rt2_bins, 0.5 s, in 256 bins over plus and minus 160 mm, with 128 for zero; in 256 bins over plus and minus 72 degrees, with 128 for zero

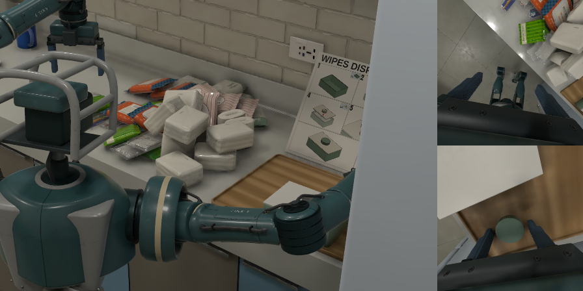R 172 -656 19, 0 0 -100, 79 -61 0, 71. L 439 87 283, 0 0 -100, 0 -100 0, 110. Base. Camera -1127 -458 943, 87 10 -47, 13 -99 2

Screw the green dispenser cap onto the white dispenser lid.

0 128 128 129 128 128 128 157 128 128 128 128 128 128 0 128 128 128
